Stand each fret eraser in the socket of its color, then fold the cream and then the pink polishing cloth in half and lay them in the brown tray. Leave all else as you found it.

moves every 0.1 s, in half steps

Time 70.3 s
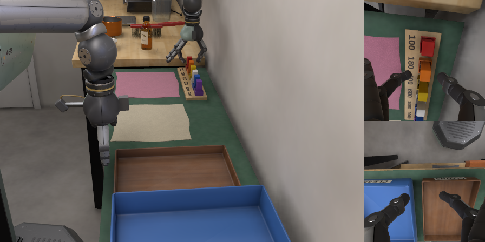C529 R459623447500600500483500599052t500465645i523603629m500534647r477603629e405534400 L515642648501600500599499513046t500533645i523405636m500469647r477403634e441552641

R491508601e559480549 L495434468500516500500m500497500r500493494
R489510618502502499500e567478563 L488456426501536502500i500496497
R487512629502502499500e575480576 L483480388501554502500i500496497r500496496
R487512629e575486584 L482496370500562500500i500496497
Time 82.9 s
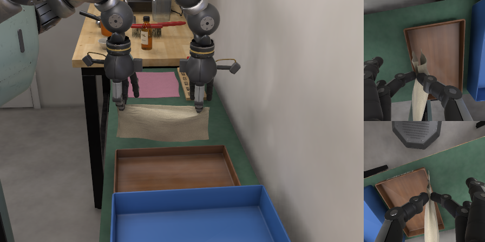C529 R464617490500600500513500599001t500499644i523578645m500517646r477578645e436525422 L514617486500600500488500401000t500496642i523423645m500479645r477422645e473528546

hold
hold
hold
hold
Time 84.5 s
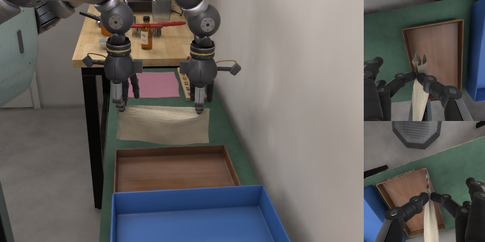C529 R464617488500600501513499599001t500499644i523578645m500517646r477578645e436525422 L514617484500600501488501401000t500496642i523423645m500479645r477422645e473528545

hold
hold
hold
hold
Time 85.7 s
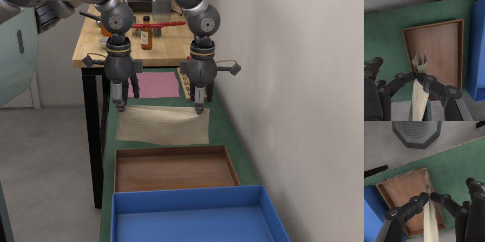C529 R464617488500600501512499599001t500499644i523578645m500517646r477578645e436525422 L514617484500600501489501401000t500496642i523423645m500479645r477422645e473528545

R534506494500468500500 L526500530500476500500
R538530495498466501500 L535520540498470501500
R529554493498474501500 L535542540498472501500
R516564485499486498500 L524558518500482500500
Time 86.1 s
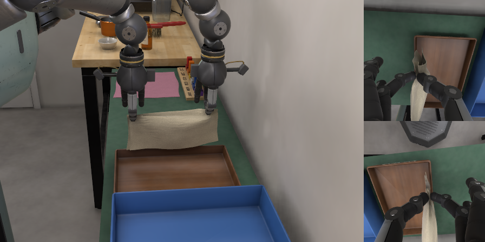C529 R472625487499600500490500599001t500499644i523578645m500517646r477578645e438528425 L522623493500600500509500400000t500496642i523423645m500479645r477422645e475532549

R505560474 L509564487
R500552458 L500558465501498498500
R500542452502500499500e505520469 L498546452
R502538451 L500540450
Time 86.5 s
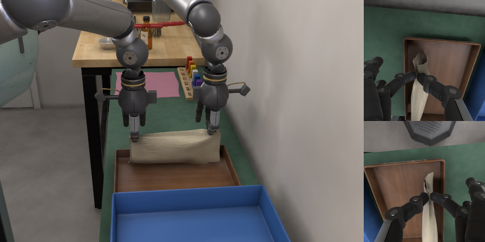C529 R473636478500600500489500599001t500499644i523578645m500517646r477578645e440534420 L523635485500600500511500401000t500496642i523423645m500479645r477422645e478540543

R503538453 L502540451
R501536456 L505538453
R501536456 L503538453
R501536456 L501536456
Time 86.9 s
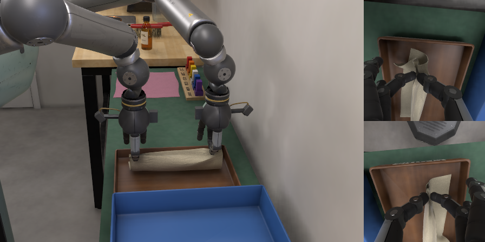C529 R474645469500600500489500599001t500499644i523578645m500517646r477578645e441538413 L524644475500600500511500401000t500496642i523423645m500479645r477422645e480546532

R502534458 L502534458
R503534460 L502534458
R501532462 L501534460
R502528464 L502530464
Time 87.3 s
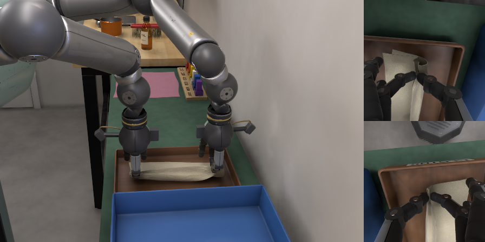C529 R475652460500600500489500599001t500499644i523578645m500517646r477578645e441542407 L525652466500600500511500401000t500496642i523423645m500479645r477422645e479553522

R500524471e500512487 L502524470
R499514484 L499514484
hold
hold
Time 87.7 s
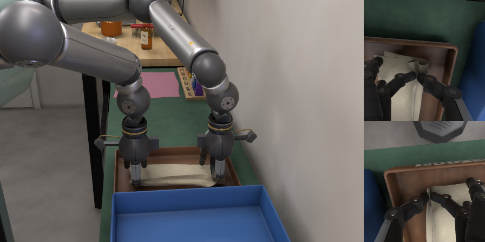C529 R475655457500600501489499599001t500499644i523578645m500517646r477578645e441544404 L525655462500600500511500401000t500496642i523423645m500479645r477422645e479556517

hold
hold
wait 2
R500498500
hold
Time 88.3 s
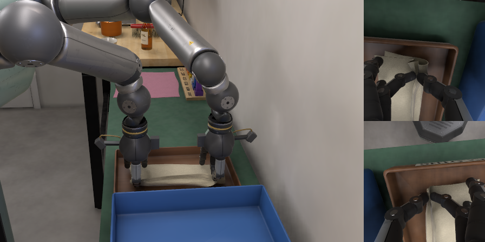C529 R476655457500600500489500599001t500499644i523578645m500517646r477578645e441544405 L525655462500600500511500401000t500496642i523423645m500479645r477422645e479556517

R498498501
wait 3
Rt500511494i500502499m500480492r500502499 Lt500494496i500497499m500517494r500498499
R498496501t500499498i500511494m500488496r500511494 L496496501t500506500i500490495m500511498r500488494
Rt500485501i500514492m500498500r500514492 Lt500520503i500482490m500505501r500483490
Rt500481501i500518488m500502501r500518488 Lt500523503m500501502r500480487
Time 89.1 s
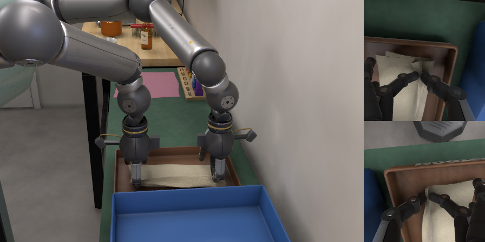C529 R476655457500600500489500599005t500492644i523589639m500515645r477589639e440543405 L525655462500600500511500401005t500506643i523410638m500484645r477410638e479556517

Rt500481501i500515489m500505502r500515489 L498498501t500521502i500487491r500486490
Rt500490500i500511491m500504501r500511491 Lt500511501i500490492r500491493
Rt500496500
hold
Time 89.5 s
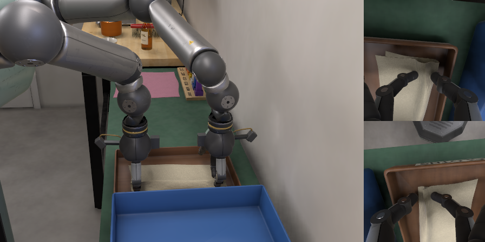C529 R476655457500600500489500599022t500479645i523602629m500519647r477602629e440543405 L525654462500600500511500401021t500520645i523398630m500482647r477398629e479556517

R498494501t500498500m500502500 L496494501t500502500m500498500
R496474501t500495500m500505500 L494474502t500505500m500495500
R492450500t500492500m500508500 L490448501t500508500m500492500
R476428497t500489500m500510500 L477426499t500510500m500490500
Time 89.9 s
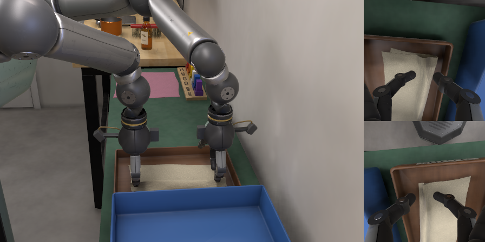C529 R475647457500600501489499599033t500474645i523603629m500525647r477603629e439540404 L524647462500600500511500401032t500526645i523397629m500476647r477397629e478553518

R458414494t500489500m500511500e465444481 L457416496t500511500m500489500
R441416493 L439418493
R433432493m500504500 L431430493
R441448493 L439446493
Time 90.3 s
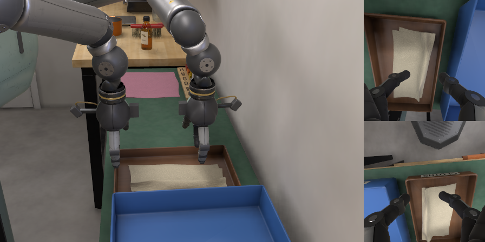C529 R462631456501600501489499599050t500465645i523603629m500533647r477603629e430529397 L512631461501600500511500401050t500534645i523397629m500467647r477397629e476541524

R458464494 L457466494e489470505
R478482496 L477484499t500501500e491480498
R492494500 Le497494497
L498500501499500502500
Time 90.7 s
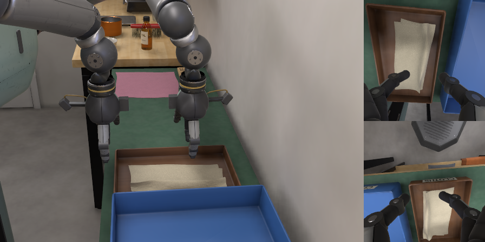C529 R458628455500600501489499599051t500465645i523603629m500533647r477603629e427526394 L508628460501600500511500401051t500535645i523397629m500466647r477397629e475536525

hold
hold
hold
hold
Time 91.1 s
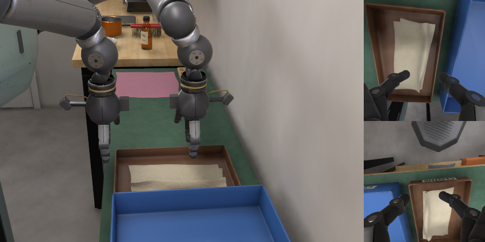C529 R458628455500600501489499599051t500465645i523603629m500533647r477603629e427526395 L508628460500600500511500401051t500535645i523397629m500466647r477397629e475536526

R496498501
hold
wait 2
B499505505
B497515515
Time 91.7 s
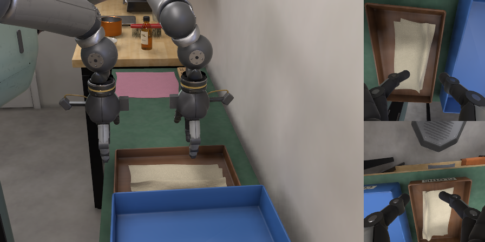C529 R458628456500600501489499599051t500465645i523603629m500533647r477603629e428526396 L508628461500600500511500401051t500535645i523397629m500466647r477397629e475537527

B494526525
R500498515 B491536535
B488546544
B486553552
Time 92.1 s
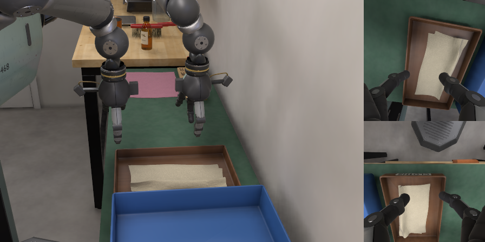C529 R462628481500600501479499598051t500465645i523603629m500533647r477603629e438526418 L511628491500600500521500402051t500535645i523397629m500466647r477397629e472536554

B485557556
B483562562
B482565564
B482564564
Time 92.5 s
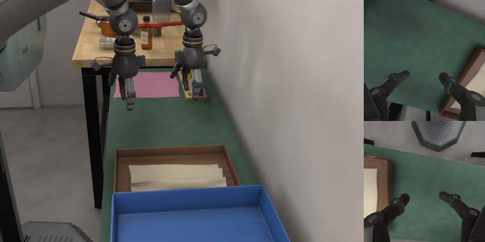C529 R463628526500600501462499592051t500465645i523603629m500533647r477603629e450526459 L509628545500600500539500408051t500535645i523397629m500466647r477397629e459536599

B483563563
B484560560
B486554554
B488548548
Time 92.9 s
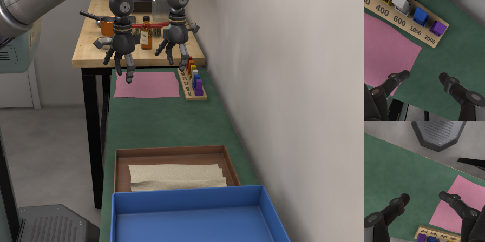C529 R455628572500600500446500584051t500465645i523603629m500533647r477603629e455526503 L497628599500600499555499416051t500535645i523397629m500466647r477397629e438536642

B490540540
B492531530
B495521520
B498510510
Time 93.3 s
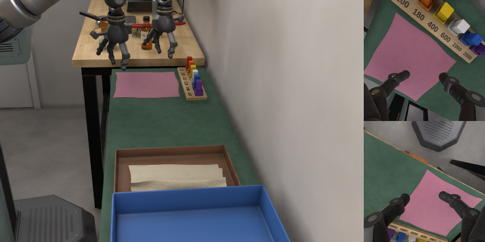C529 R447628595500600500438500578051t500465645i523603629m500533647r477603629e454526526 L487628626500600499562499422051t500535645i523397629m500466647r477397629e424537663

hold
hold
hold
hold
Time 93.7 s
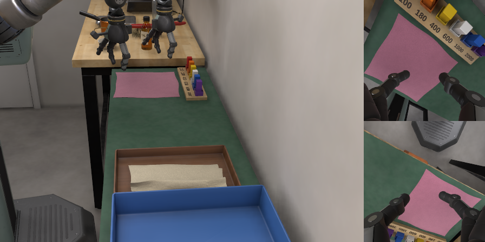C529 R448628594499600501437499578051t500465645i523603629m500533647r477603629e454526527 L487628625500600500563500422051t500535645i523397629m500466647r477397629e424537663

hold
hold
hold
hold
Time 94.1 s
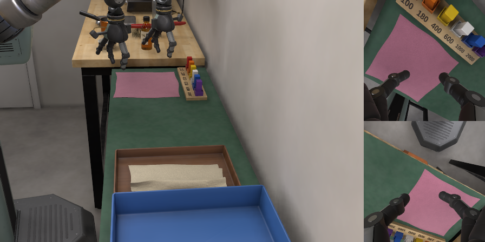C529 R447628595500600500437500578051t500465645i523603629m500533647r477603629e454526527 L486628626500600500563500422051t500535645i523397629m500466647r477397629e424537664

R495502518500512500500 L504502501500512500500
R490506543500524500500 L509506503500526500500
R486510571500538500500 L515510508500540500500
R483516589500550500500 L520516513502550499500
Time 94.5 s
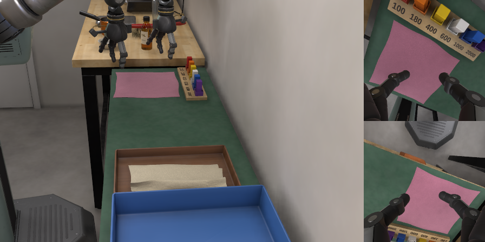C529 R446629604500600500451499587051t500465645i523603629m500533647r477603629e454528536 L489629627500600500548500412051t500535645i523397629m500466647r477397629e424537662

R482520599500558500500e492532600 L523530514502558499500
R482528599500558500500e486534600 L524544512500560500500
R485544569500540500500 L514550506499540498500
R491556534500520500500 L505548503499518498500
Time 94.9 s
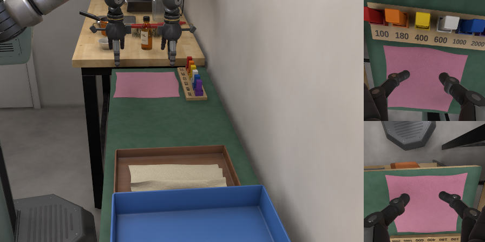C529 R443636623499600499488500599051t500465645i523603629m500534647r477603629e452536556 L494638630500600500512500401051t500535645i523397629m500466647r477397629e427540658

R495552510 L499540498
R496542499502502499500 L499530496
R499524496 L497516497
L498504499
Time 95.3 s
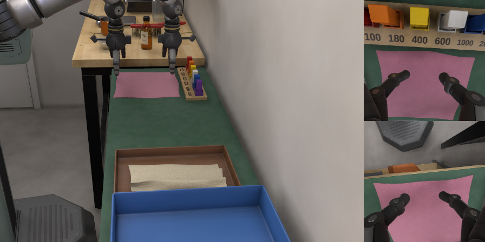C529 R443645625499600500491500600051t500465645i523603629m500534647r477603629e454542559 L494645630500600500509500400051t500535645i523397629m500466647r477397629e428544658

hold
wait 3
R498498499 L498498501
hold
hold
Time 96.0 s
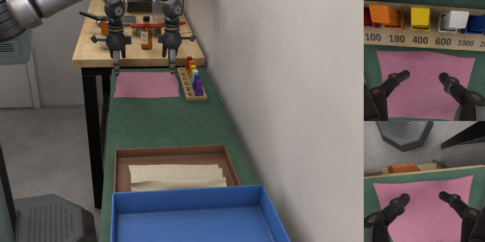C529 R443645625500600500491500600051t500465645i523603629m500534647r477603629e454542559 L494645630500600500509500400051t500535645i523397629m500466647r477397629e428544658

hold
R503504495 L497506497502500499500
R512512492501500498500 L498518492
R514524492501502498500 L499532490502500499500
R508536493 L500544494
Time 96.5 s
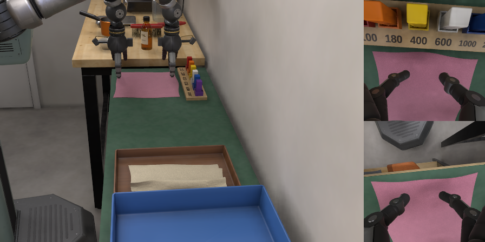C529 R445648624501600500492500600051t500465645i523603629m500534647r477603629e455544558 L494649629500600501509501400051t500535645i523397629m500466647r477397629e429547657

R501542498 L499544498
R498538501 L498538501
R496530499 L496530501
R497524497 L496518499
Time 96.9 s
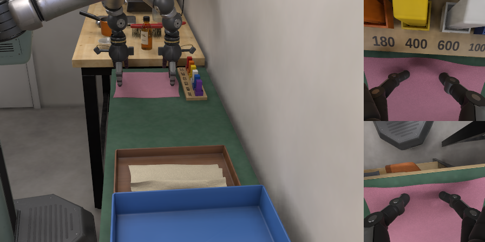C529 R445656624500600500492500600051t500465645i523603629m500534647r477603629e456549560 L494657629500600501509501400051t500535645i523397629m500466647r477397629e431552657

R498516499 L498508499
R498510499 L498506499
L498508499
R498506499
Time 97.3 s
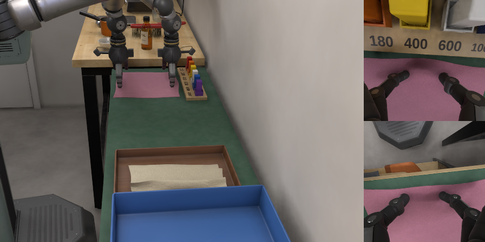C529 R445658624501600500492500600051t500464645i523603629m500533646r477603629e456550560 L494659629501600501510501400051t500535645i523397629m500466647r477397629e431553657

Rm500501501 L498506499t500501500
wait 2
Rm500502501 Lt500482500
Rt500500501 Lt500480500
L498506501t500480499
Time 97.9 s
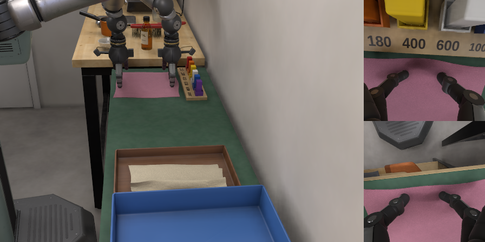C529 R445658624501600500492500600051t500465645i523603629m500534646r477603629e456550560 L494659628501600500509500400047t500529646i523397629m500465647r477397629e431553656

Lt500478497
R498506499 Lt500478496
Lt500481496
hold
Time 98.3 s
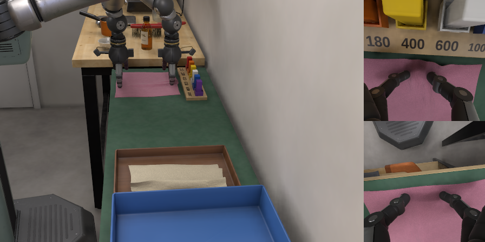C529 R445658623501600500492500600051t500465645i523603629m500534647r477603629e456550560 L494659628501600500509500400024t500510644i523397629m500468646r477397629e431553657

hold
Rt500499500m500502500
hold
Rt500498500
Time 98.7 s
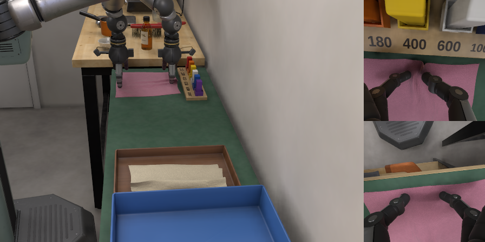C529 R445658623501600500492500600051t500465645i523603629m500534646r477603629e456550560 L494659628501600501509501400017t500504642i523397629m500469646r477397629e431553656

hold
Rt500510500
Rt500519500
Rt500520499
Rt500521498
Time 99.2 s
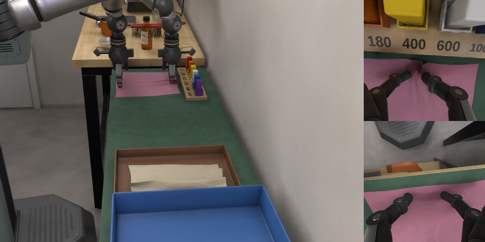C529 R445658622501600499492501600047t500472646i523603629m500536647r477603629e456550560 L494659628501600501509501400017t500504642i523397629m500469646r477397629e431553656

Rt500523496
Rt500523496
Rt500520495
hold
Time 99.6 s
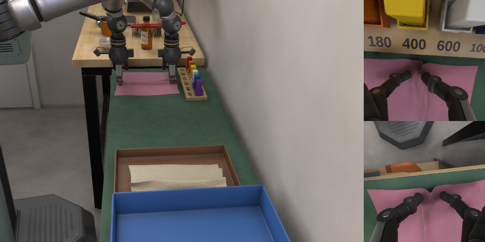C529 R445658623501600500492500600024t500492643i523603629m500534646r477603629e456550560 L494659628501600501509501400017t500504642i523397629m500469646r477397629e431553656

hold
Rt500504499
hold
hold
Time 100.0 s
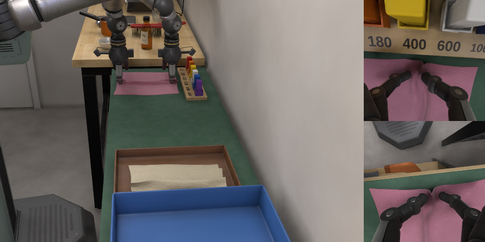C529 R445658623501600501492499600018t500497641i523603629m500533646r477603629e456551560 L494659628501600501509501400016t500504642i523397629m500469646r477397629e431553656

R498502501t500496504m500498501 Lt500503503m500502501
R498500501t500498503m500496501 Lt500501503m500504501e502514501
Rt500499503 Lt500500502
Rt500502502m500496501 Lt500498501m500504500e503518503
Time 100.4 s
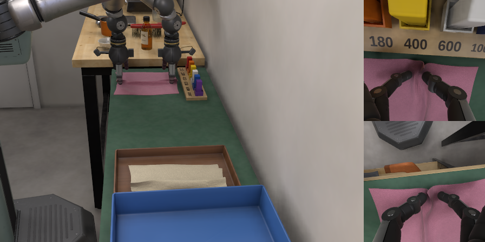C529 R445658624501600501492499600018t500495644i523603629m500531647r477603629e456550560 L494659629501600501509501400016t500505644i523397629m500471647r477397629e431554657

Rt500503501m500495500 Lt500497501m500505500
Rm500495500
R498504499m500494500 Lt500501500m500505500
Rm500494500 Lm500505500
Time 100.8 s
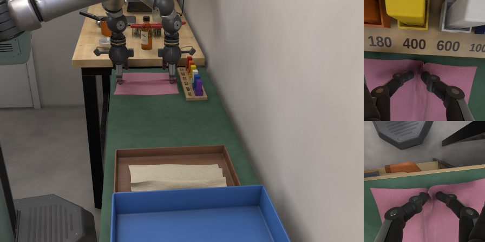C529 R445658623501600501492500600012t500498645i523603629m500528647r477603629e456550560 L494659628501600501509501400011t500503645i523397629m500474647r477397629e431555657

Rm500494500
Rm500493499 Lm500505500
Rm500493499 Lm500505500
Rm500493500 Lm500505500
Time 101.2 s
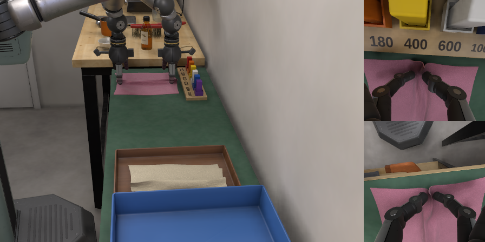C529 R445658623501600500492500600007t500497645i523603629m500522647r477603629e456550560 L494659629501600501509501400011t500505645i523397629m500476647r477397629e431555657

Rm500494500 Lt500497499i500501501m500506499
Rm500494500 Lt500491496i500505504m500515495r500503503
Rm500493500 Lt500486493i500506505m500524491r500506505
Rm500493499 Lt500485492i500506505m500523491r500508506
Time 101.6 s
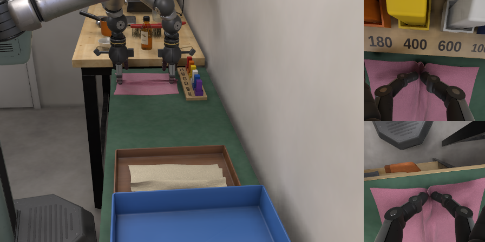C529 R445658624501600501492499600005t500497645i523603629m500519648r477603629e456550560 L494659629501600501509501400001t500501643i523402633m500483645r477401633e431555657

Rt500505498i500499501m500492497r500499501 Li500506505r500506505
Rt500511495i500496503m500483493r500496503 Li500506505r500506505
Rt500515491i500494505m500477489r500494505 Li500507505r500507505
R498502501t500516491i500494505m500477489r500494505 L498500499i500507504r500505504
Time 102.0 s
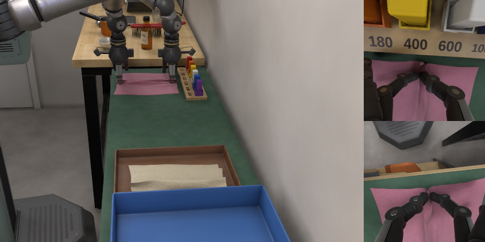C529 R445658623501600500492500600000t500499644i523598632m500516646r477598632e456550560 L494659629501600501509501400001t500501643i523409639m500483645r477409639e431555657

R498492501i500494505r500494505 L498490499i500505503r500503502
R498478501t500515492i500494505r500494505 L498476499i500506503r500503502
R498458499i500493504r500493504 L498454499i500506504m500519492
R498440499i500493504r500493504 L498436499i500506503
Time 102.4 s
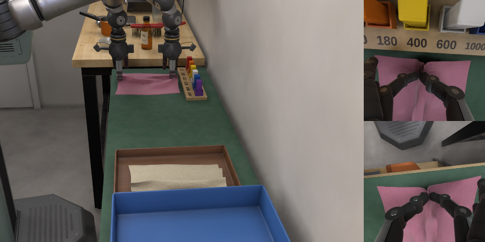C529 R445652624501600500492500600000t500499644i523590638m500516646r477590638e456548559 L494653629500600501509501400000t500500643i523416643m500483645r477412641e431552658

R498424499i500493504r500493504 L496420499
R498414499i500494504r500494504e487448485 L495410497i500501500
R499408498i500494503r500494503e483442484 L498404499i500502501
R499408498i500493503r500493503 L499404498i500503501
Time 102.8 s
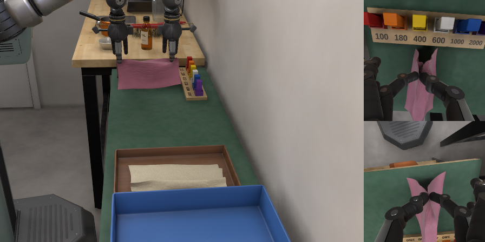C529 R445633624501600501492499600000t500499644i523583642m500516646r477583642e453536555 L494633629501600501510501400000t500500643i523420644m500483645r477413641e427541658

R499418498i500494503r500494503 L498412499
R499430498 L498426499
R500446500 L498444499
R500462500 L498460499
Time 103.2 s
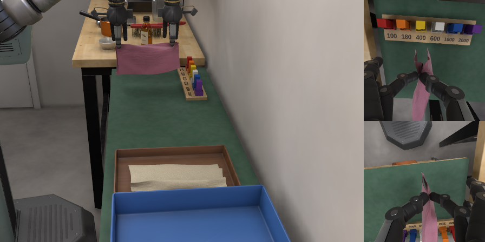C529 R445619624501600501492499600000t500499644i523578645m500516646r477578645e450528552 L494619629501600501509501400000t500500643i523423645m500483645r477413641e424532655

R499478498 L498478501
hold
L498498499
hold
